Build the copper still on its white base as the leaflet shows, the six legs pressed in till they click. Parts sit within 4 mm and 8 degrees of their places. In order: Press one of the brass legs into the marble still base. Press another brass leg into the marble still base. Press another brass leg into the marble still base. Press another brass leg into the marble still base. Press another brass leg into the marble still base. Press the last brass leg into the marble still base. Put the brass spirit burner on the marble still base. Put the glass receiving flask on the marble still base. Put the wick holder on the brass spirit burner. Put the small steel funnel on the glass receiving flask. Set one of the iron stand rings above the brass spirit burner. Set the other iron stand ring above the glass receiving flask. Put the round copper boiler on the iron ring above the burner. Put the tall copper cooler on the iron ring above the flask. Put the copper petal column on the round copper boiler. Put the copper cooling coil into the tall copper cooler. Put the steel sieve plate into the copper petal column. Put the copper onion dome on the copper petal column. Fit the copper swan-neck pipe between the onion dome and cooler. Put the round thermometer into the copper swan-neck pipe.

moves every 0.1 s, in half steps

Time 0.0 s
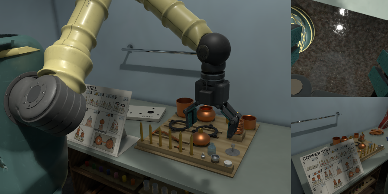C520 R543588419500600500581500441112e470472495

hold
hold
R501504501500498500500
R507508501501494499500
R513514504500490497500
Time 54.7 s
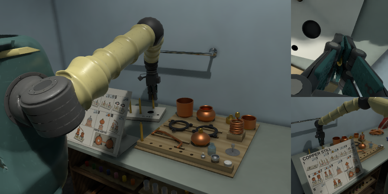C520 R502635621500600500530500595001e502527511

hold
R500500500
hold
hold
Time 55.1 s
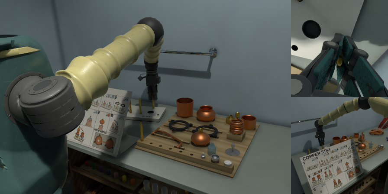C520 R502635621500600500530500595011e502527512

hold
hold
R499498499
hold
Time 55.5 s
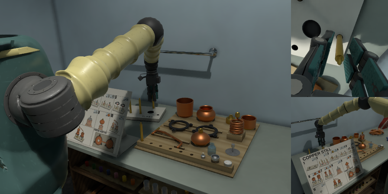C520 R502635621500600500530500595030e502527512

hold
R499476499
R499450499500500500506
R501434496e506464487
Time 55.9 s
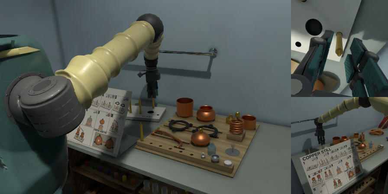C520 R502629621500600500530500595031e502523511

R502436489499500501500e513464480
R508448464500502503500
R513466436502504504500
R516482412503506506500
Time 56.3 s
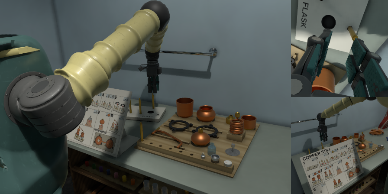C520 R504618611498600502532499595036e507512503

R515494397502508507500
R511500391500508508500
R508500391502508507500
R505498391502508507500e550452418
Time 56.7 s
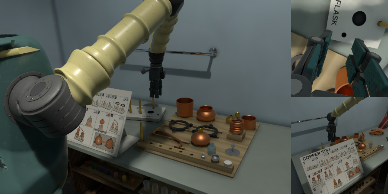C520 R506618588494600504538498592036e518498486

R502498388500508508500
R498498390500508508500
R492500390502508507500
R487500390502508507500
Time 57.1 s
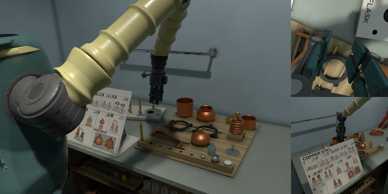C520 R506618567489599507543498590036e527488468

R485498389502506507500
R484498390502506507500e525470420
R478500393500508508500e521474421
R473500394500508508500e514472426
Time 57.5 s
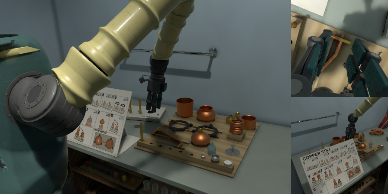C520 R502617540484598510549499587036e531480450

R470498394502508507500e508470426
R466498395502508507500e504470430
R466504401500506506500e500474441
R472512423500504506500
